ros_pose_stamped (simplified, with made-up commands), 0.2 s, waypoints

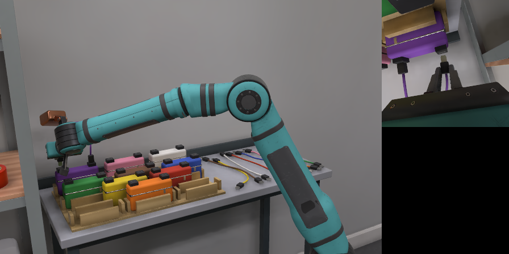R 884 435 154, 82 -26 -51, 32 95 4, 19. Base. Camera -441 1145 645, 67 -69 -27, -72 -69 -3
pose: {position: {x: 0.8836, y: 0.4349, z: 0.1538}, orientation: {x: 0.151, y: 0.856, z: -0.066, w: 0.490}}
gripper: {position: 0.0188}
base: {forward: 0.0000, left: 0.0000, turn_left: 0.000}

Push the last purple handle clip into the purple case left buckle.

pose: {position: {x: 0.8836, y: 0.4362, z: 0.1496}, orientation: {x: 0.138, y: 0.851, z: -0.077, w: 0.500}}
gripper: {position: 0.0095}
base: {forward: -0.0001, left: -0.0001, turn_left: 0.000}
